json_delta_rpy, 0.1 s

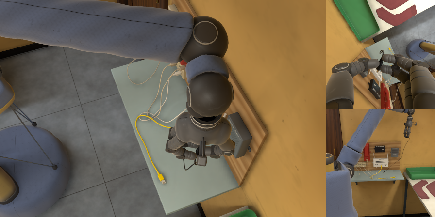R 230 -1007 468, 5 3 -100, -51 86 0, 4, tips 0 -15 158, 15 13 160, -15 10 160. Base. Camera -102 -1177 1238, 41 34 -85, 64 -77 0

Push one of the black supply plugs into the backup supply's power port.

{"arm": {"position": {"x": -3.1, "y": -6.9, "z": 4.0}, "rotation": {"roll": -0.1, "pitch": 0.1, "yaw": -1.1}, "grip": 0.00}}
